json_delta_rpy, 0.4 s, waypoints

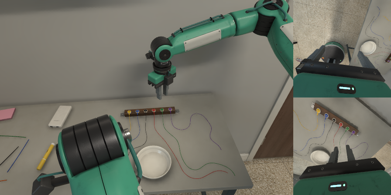R 483 -594 174, 0 0 -100, -77 -64 0, 26. L 616 -119 295, 0 0 -100, 0 -100 0, 110. Camera 540 36 722, 1 -75 -66, -100 4 -6

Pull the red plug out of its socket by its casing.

{"right": {"position": {"x": 22.2, "y": -20.9, "z": -47.4}, "rotation": {"roll": 0.5, "pitch": -0.3, "yaw": -25.6}}, "left": {"position": {"x": -0.2, "y": -0.1, "z": 0.1}, "rotation": {"roll": -0.1, "pitch": 0.0, "yaw": 0.0}}}
